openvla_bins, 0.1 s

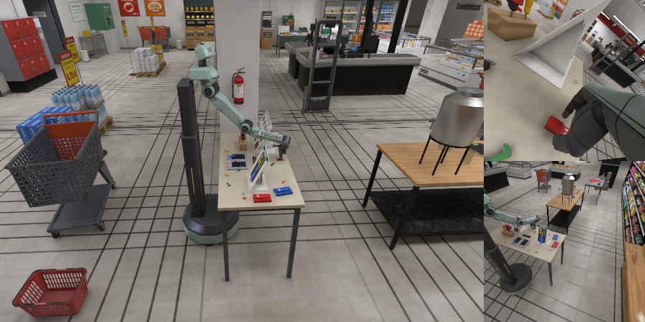R 346 -35 2440, 0 85 52, 5 -52 85, 24, tips 19 26 148, 20 86 150, 8 52 90, -13 48 80. Base. Camera 2133, 0 -85 -52

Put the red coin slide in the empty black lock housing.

128 130 129 128 128 128 53 128 128 128 128 128 128 128 128 128 128 128 128 128 128 128
